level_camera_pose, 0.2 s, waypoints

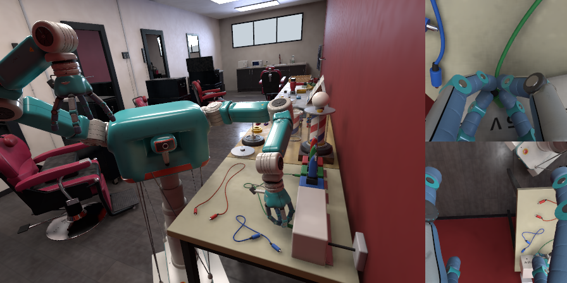R -370 135 569, 0 100 0, 95 0 31, 126, tips 0 -73 123, 72 0 123, 0 72 123, -72 0 123. L 182 533 561, 16 98 -14, -6 15 99, 8, tips 0 9 122, 7 0 121, 0 -13 122, -13 0 122. Base. Camera 574, -4 37 93, 100 9 0
R407534392500600500595500531126t500500500i500500500m500500500r500500500 L545633390516598486494515599008t500500500i500500500m500500500r500500500 B500500500

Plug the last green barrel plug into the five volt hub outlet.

R408534392500600500595500531126 L550633390519597485492516598000t500492495i487500493m500514492r515500492
